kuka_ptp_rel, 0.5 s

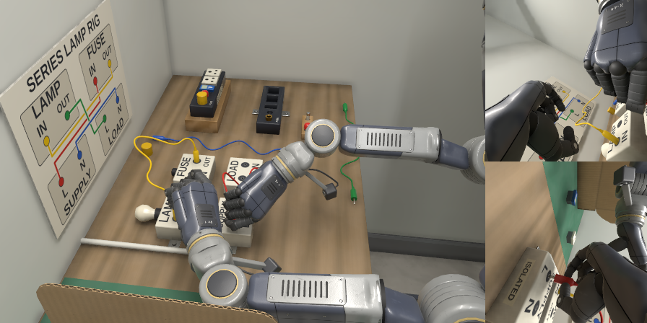R joints 105 -42 -99 80 5 -43 -121, 585 51 67, 77 -15 -62, 18 98 0, 2, tips 17 34 106, 18 57 108, 6 45 63, -10 43 56, -22 42 50. L joints 30 42 -42 48 123 -61 -125, 655 101 143, 62 -59 -52, 1 67 -74, 15, tips 17 -26 106, 17 -69 108, 6 -43 74, -10 -40 66, -22 -39 59. Torso joints 588. Base. Camera 467 650 698, 11 -77 -63, -99 -13 -1

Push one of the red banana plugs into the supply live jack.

R: PTP_REL {A1 0.28, A2 0.91, A3 -0.02, A4 -1.61, A5 1.43, A6 1.51, A7 -0.76}
R: GRIP(0.0)
R: SET_thumb({thumb_x 2.7, thumb_y 12.9, thumb_z -11.8})
R: SET_index({index_x 3.0, index_y -12.0, index_z -12.4})
R: SET_little({little_x -0.4, little_y 0.0, little_z 1.0})
L: PTP_REL {A1 -0.06, A2 0.05, A3 0.02, A4 -0.12, A5 0.04, A6 -0.02, A7 -0.04}
